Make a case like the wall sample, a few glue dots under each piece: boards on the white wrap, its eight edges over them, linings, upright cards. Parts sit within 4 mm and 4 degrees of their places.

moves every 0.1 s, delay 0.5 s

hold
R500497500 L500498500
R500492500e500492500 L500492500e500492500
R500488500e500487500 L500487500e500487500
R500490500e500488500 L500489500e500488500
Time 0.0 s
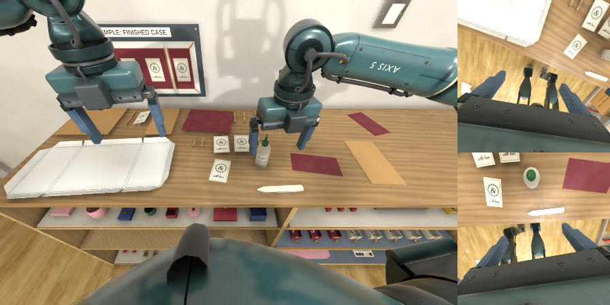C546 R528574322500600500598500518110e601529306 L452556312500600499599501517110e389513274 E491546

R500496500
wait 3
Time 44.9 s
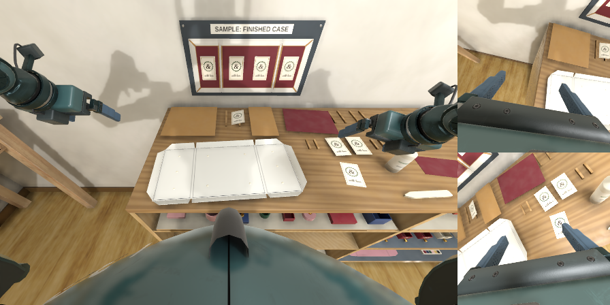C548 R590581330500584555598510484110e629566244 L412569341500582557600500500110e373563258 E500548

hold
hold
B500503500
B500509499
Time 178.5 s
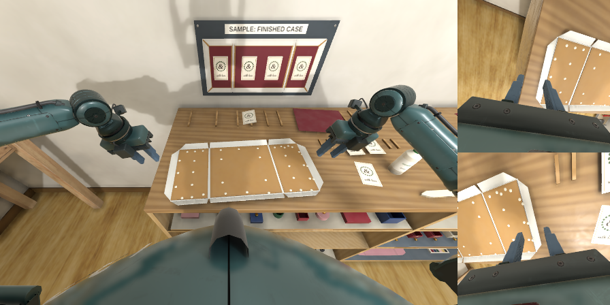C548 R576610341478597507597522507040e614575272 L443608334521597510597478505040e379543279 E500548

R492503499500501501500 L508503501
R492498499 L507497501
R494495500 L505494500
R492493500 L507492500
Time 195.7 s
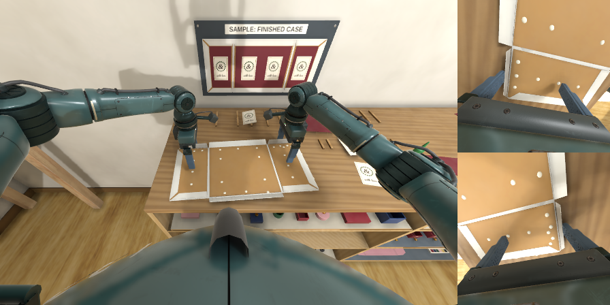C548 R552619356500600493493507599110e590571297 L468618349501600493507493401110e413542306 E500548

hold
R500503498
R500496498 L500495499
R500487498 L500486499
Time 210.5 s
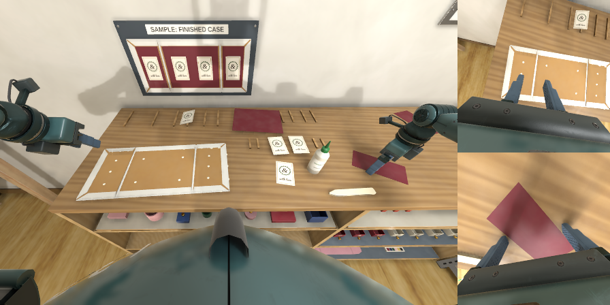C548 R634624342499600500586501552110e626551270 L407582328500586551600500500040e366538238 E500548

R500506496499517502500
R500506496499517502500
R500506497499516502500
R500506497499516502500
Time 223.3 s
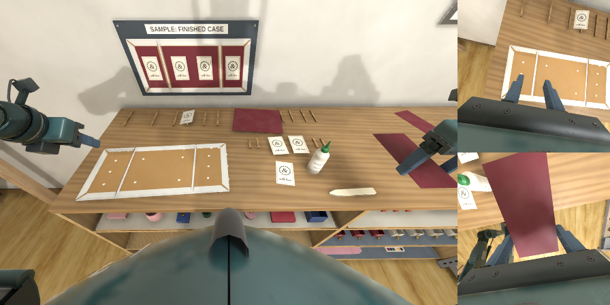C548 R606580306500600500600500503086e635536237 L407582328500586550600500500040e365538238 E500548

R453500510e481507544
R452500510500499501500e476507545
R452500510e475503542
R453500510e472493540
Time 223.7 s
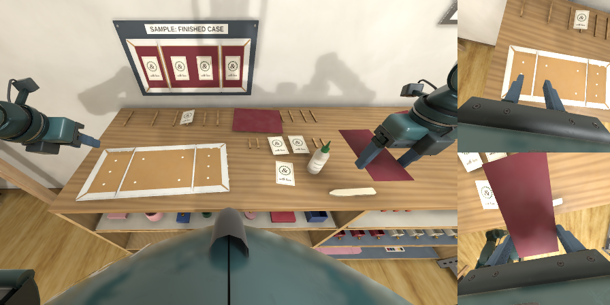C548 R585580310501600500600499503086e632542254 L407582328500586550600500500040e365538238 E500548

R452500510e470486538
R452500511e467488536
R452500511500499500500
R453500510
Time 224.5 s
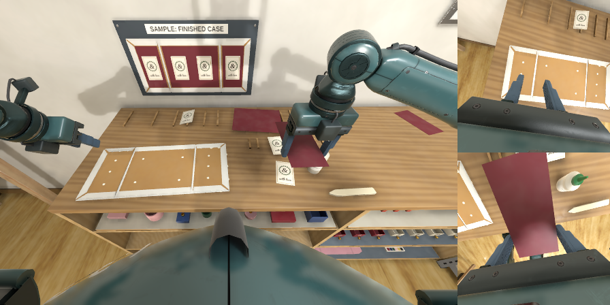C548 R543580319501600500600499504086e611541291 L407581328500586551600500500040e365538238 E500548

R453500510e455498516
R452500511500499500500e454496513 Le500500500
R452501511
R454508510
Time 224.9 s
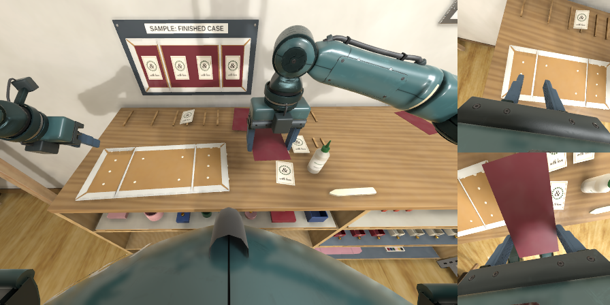C548 R522580324500600500600500506086e593538303 L407581328500586550600500500040e365538238 E500548

R459518509
R471531507
R482542505
R492548503
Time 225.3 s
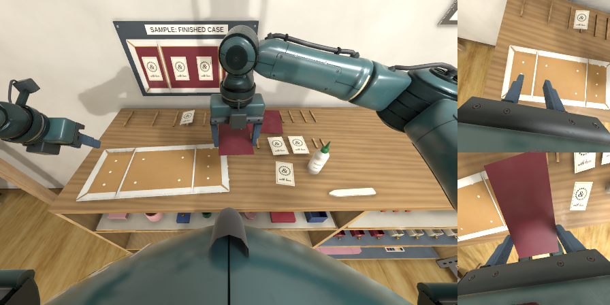C548 R501581328501600500600499506086e573537311 L407582328500586550600500500040e365538238 E500548

R498548502
R500545501
R501539500
R500528500
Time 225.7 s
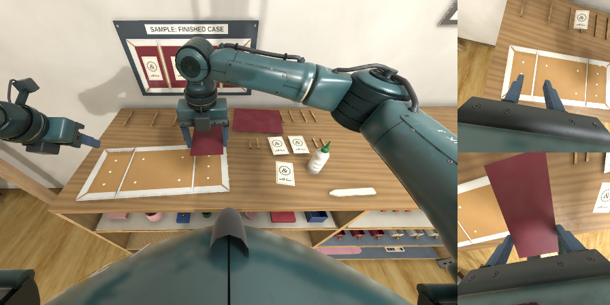C548 R484588332501600500600499507086e556540312 L407582328500586550600500500040e365538238 E500548

R500518500
R500508500
hold
hold
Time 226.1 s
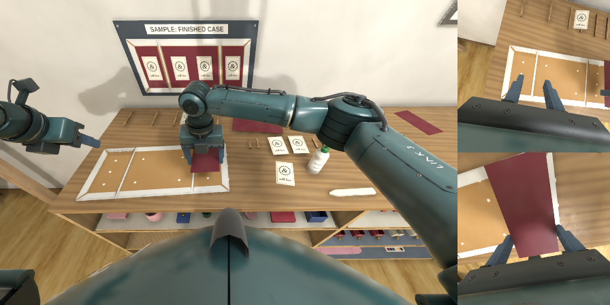C548 R482610332501600500600499507086e554553311 L407582328500586550600500500040e365538238 E500548

hold
hold
R502502501502499500496
R503504501505499501509
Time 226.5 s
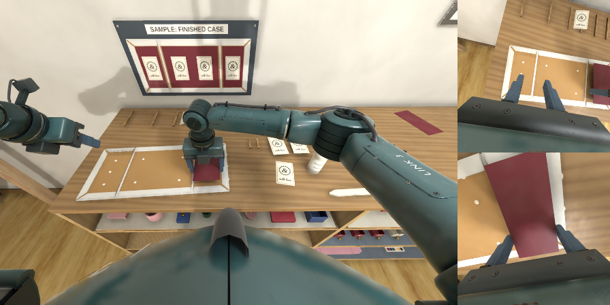C548 R482617332500600500600500507086e553555310 L407582328500586550600500500040e365538238 E500548

R503508501505499501500
R502510501503499500500
R501511501
R500510500
R500506500
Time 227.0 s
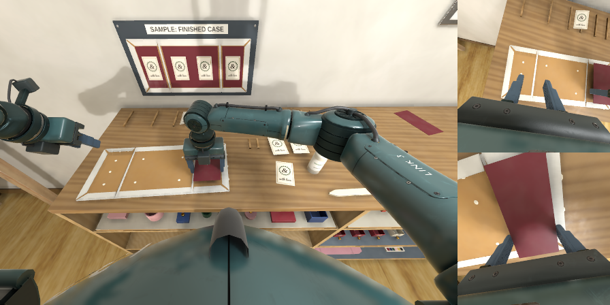C548 R483618332500600503600500508085e555556310 L407582328500586550600500500040e365538238 E500548

R500503500
hold
hold
R500500500
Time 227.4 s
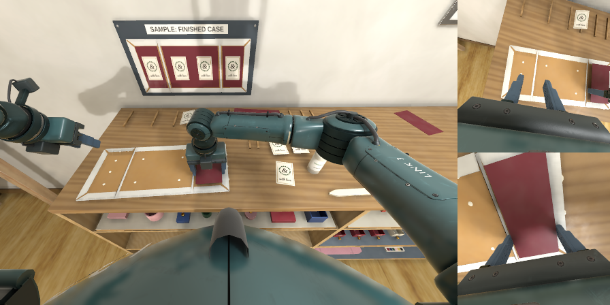C548 R483622333500600506600500509086e555558310 L407582328500586550600500500040e365538238 E500548

R500498500
hold
R500499500500500500510
R500499500500500500509
hold
R500500500
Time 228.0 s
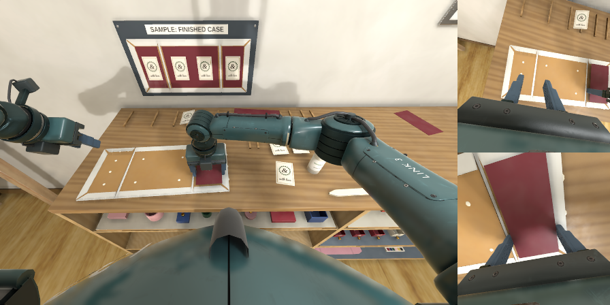C548 R483622333500600506600499509086e555558310 L407582328500586550600500500040e365538238 E500548

hold
hold
R500499500
R500493500
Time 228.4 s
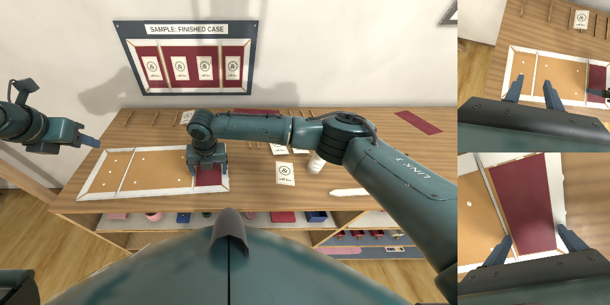C548 R483622333500600506600500509095e555557310 L407582328500586550600500500040e365538238 E500548

R500484500
R500473499
R500466499
R500470500e503483503
R500479500e500485503
R500490500e500494501
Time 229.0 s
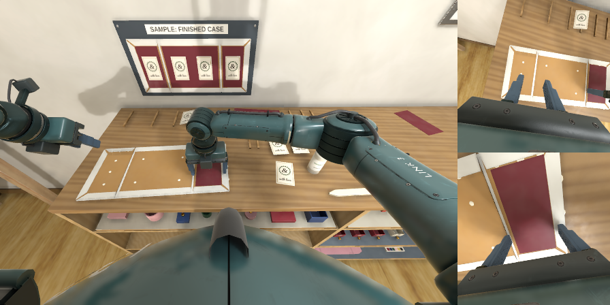C548 R483620333500600506600500509095e556557310 L407582328500586550600500500040e365538238 E500548

hold
hold
hold
L499504505499499500510
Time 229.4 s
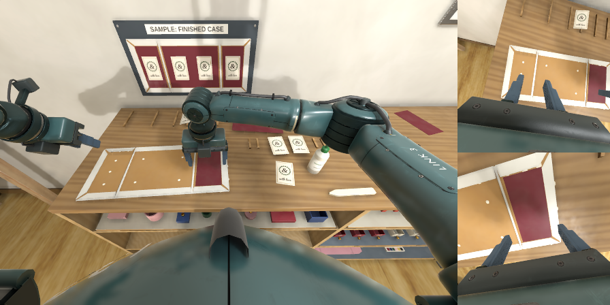C548 R483607333500600506600500509095e557551311 L407582328500586550600500500040e365538238 E500548

L497509511498499500500
L493517520497499500500
L491524528496499500500
L489528533495498500500
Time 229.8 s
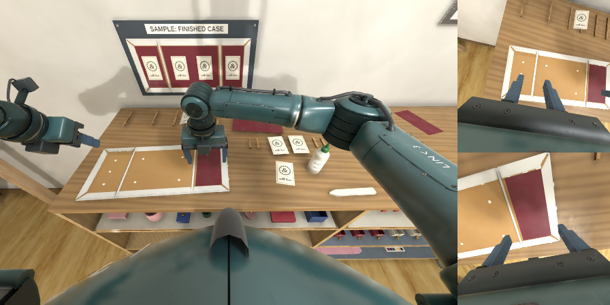C548 R483605333500600506600500509095e557549312 L407581328500586550600500500040e365538238 E500548

L489529535495498500500e509496535
L489530536495498500500e511496537
L488530536496498500500
L489528534496498500500
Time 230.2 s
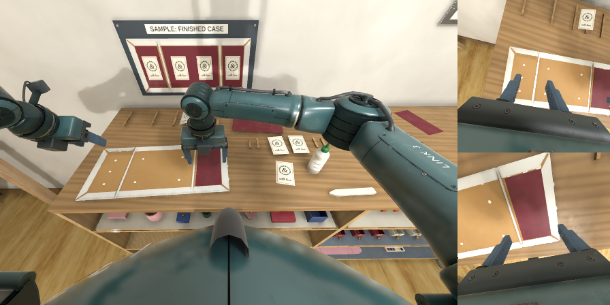C548 R483605333500600506600500509095e556549312 L405588336499589546600500502050e366537246 E500548

L490525530496498500500
L493519523497498500500
L496511514498499500500
L498505506
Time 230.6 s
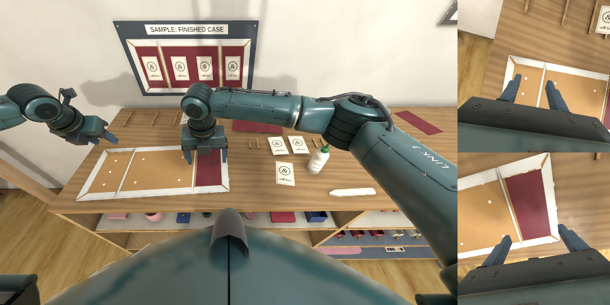C548 R483605333500600506600500509095e556549312 L400600350498592540600500504050e369536259 E500548

L499501502
hold
hold
hold
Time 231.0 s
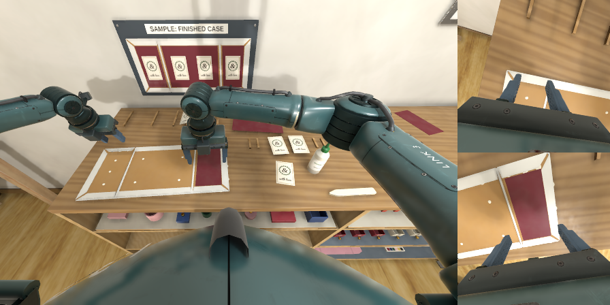C548 R483605333500600506600500509095e556549311 L397610361498594535600500507050e375538272 E500548

L500504499
L500510499
L501517499
L501520499
L500518499
L500513500
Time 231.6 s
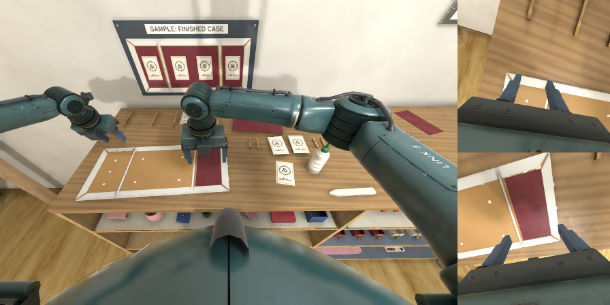C548 R483605333500600506600500509095e556549312 L396611362498594534600500507050e376539274 E500548

L500510500
L500508500e502500504
L500505500
hold
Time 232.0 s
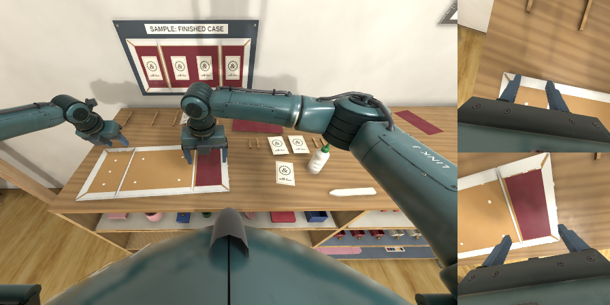C548 R483605333500600506600500509095e556549312 L397618361498594534600500507050e377542275 E500548

hold
hold
L500505500
hold
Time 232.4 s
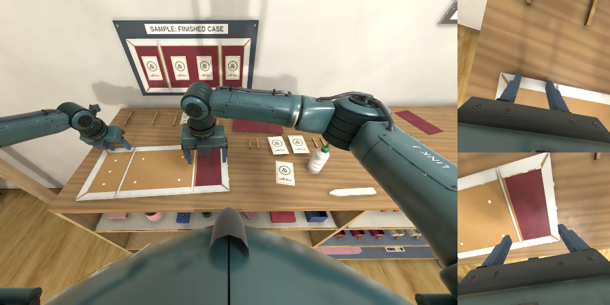C548 R483605333500600506600500509095e556549312 L396621362498594535600500507050e377542276 E500548

hold
L500504500
L500503501
hold
L500502501
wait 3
L500501501
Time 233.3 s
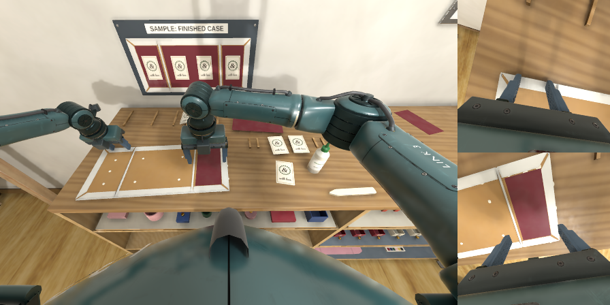C548 R483605333500600506600500509095e556549312 L396621362498594534600500507050e377541276 E500548

hold
hold
R500500500
L500500501
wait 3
L500499500
L500495500
L500489500
L500481500
L500476500
L500479499
L500486499
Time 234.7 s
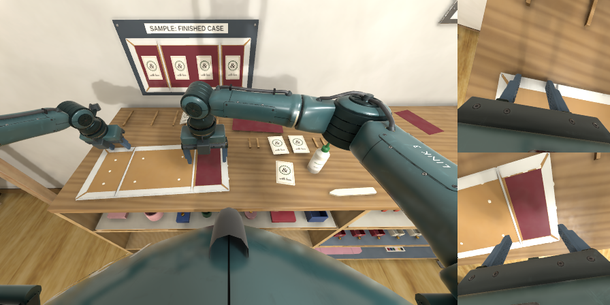C548 R483605333500600506600500509095e557549312 L397620362498594534600500507050e377541276 E500548

L500493500
hold
hold
hold
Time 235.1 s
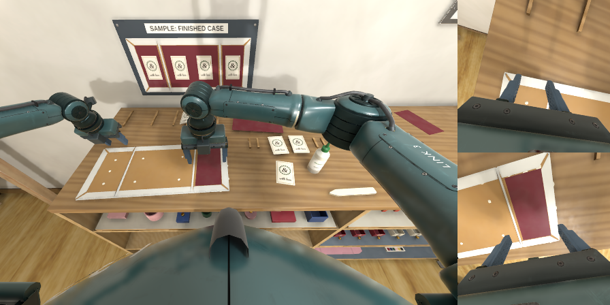C548 R483605333500600506600500509095e557549312 L397613362497594534600500507050e376539274 E500548

hold
R506500504502500500515 L506500503501500500540
R514501510503501500500 L513500507501501500540
R526502518505501499500 L525500512502501501540
R536502525506502499500 L534500516503502502540e513498520
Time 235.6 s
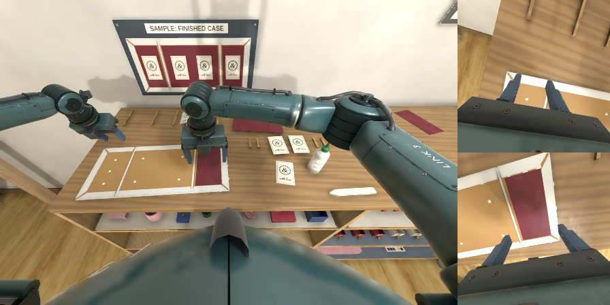C548 R483605333500600506600500509095e557549312 L397609362498594534600500507050e376538274 E500548

R542502529508502499500 L540499519504502501540e517497524
R545502530508502499500 L543498521505502501500e519499526
R546502531508502498500 L545499522505503501500e521500525
R546502531509502498500 L545500521505503502500
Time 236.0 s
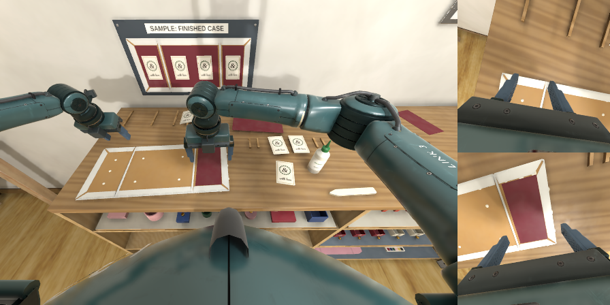C548 R489605337500599511600499508110e562549312 L402609365497593536600500506070e378538277 E500548

R545502531509502498500 L545499521505502502500
R545502530508502499500e527496491 L545499521504502501500
R546502531508502499500 L544499521504503501500
R545501531509502498500 L544499521505503501500
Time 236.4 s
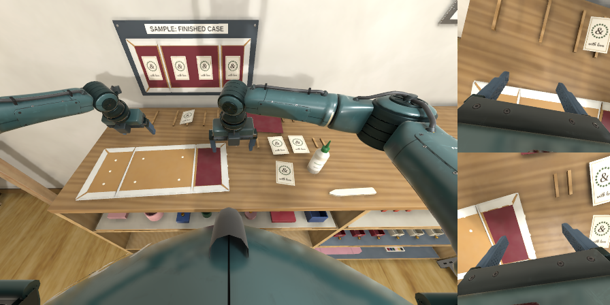C548 R508606350503598522600496504110e576548309 L421609373497591542600502502106e386538288 E500548

R545502530509502498500 L545499521505502501500e535501520
R545502530509502499500 L545499521505502502500
R546502531509502499500 L545499521505503502500
R545502531508502498500 L545500520504503501500
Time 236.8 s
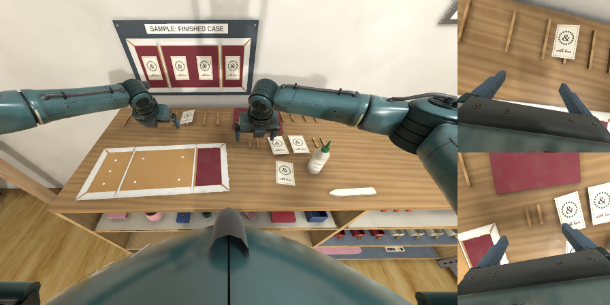C548 R525607362505594532600494501110e586547306 L438609381496588547600504500110e396539296 E500548

R545500531509502498500 L545498521505503501500
R545500530509502499500 L544499520505502501500
R543501529508502499500 L541499519504502501500
R540501527508502499500 L538499517504502501500
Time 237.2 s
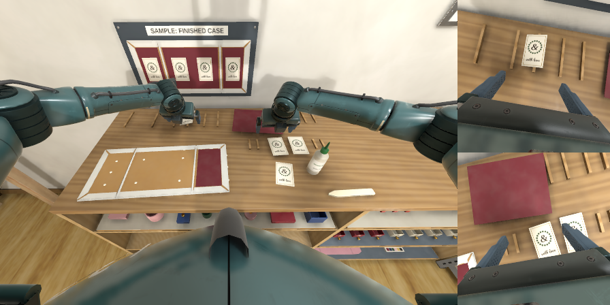C548 R545610375508589544600492498110e595548302 L457610391496584553600507496110e411541305 E500548

R530501520506501499500 L527499512503502501500
R519499512504501499500e502498500 L517499508502501501500
R508499505 L507500504e511499499
R502499502 L502500501
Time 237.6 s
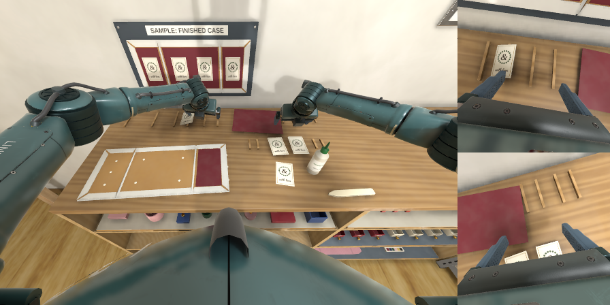C548 R567610390512582556599490493110e601550298 L478609401497580559599509493110e435546311 E500548

L500498501501500500500
hold
hold
hold
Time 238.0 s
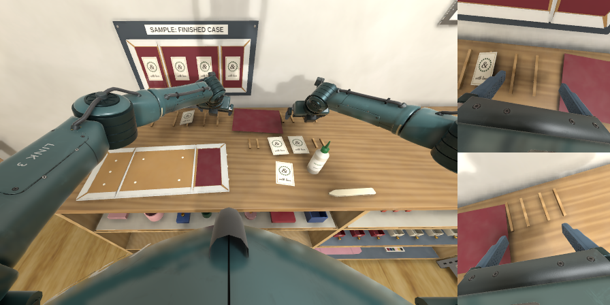C548 R576609396513578561599490492110e602549297 L487608404497579562599510491110e445547311 E500548

hold
R499507501 L499507499
R499515502 L499514499
R500520502 L499519499
R499521502 L500520499
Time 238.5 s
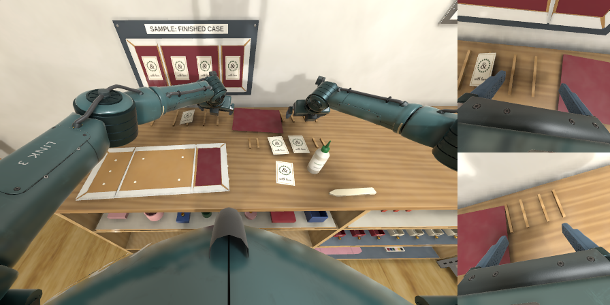C548 R576609396513578561599490491110e602549297 L487608405497578562599511491110e446547311 E500548

R499518501 L500517500
R500514500 L500513500
R500508500 L500507500
hold
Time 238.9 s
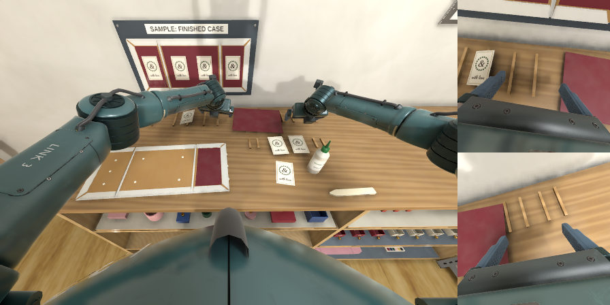C548 R576615397513579560599490491110e600552298 L487613404497578562599511492110e447549311 E500548

R497500500 L503500499
R494499500 L506500499
R493500501 L507500500
R494500501 L506500500
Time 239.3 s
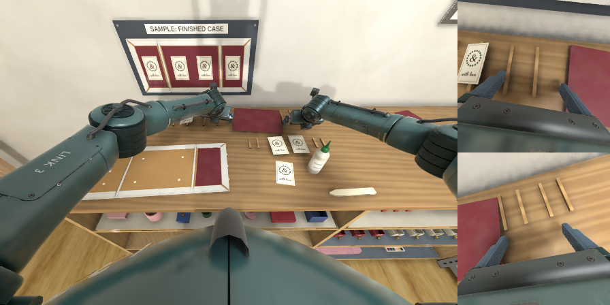C548 R576621397513579560599490491110e599554298 L487619404497578562599511492110e449553310 E500548

L505500499
hold
R496500500
hold
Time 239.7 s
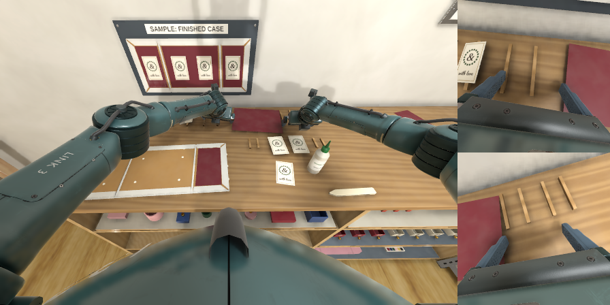C548 R574621397513578561599490491109e597555299 L489619404497578562599511492109e451554310 E500548

hold
R496495500 L504495499
R496489500 L504489499
R496477500 L504478499
R494470497 L502470496
R488473487e512484495 L496472485e468475505
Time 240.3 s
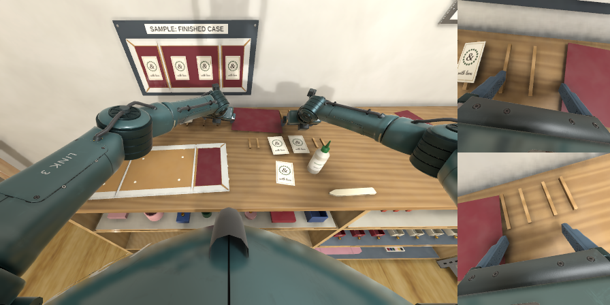C548 R574621397514578561599489491109e597555299 L489619404496578562599511492109e452554310 E500548

R481481477500498501500 L489480473500499499500e457474502
R475489470500496501500 L484489463e452479498
R473496466500496501500 L481496458500498498500e453483495
R472500464500497501500 L480500456499498498500
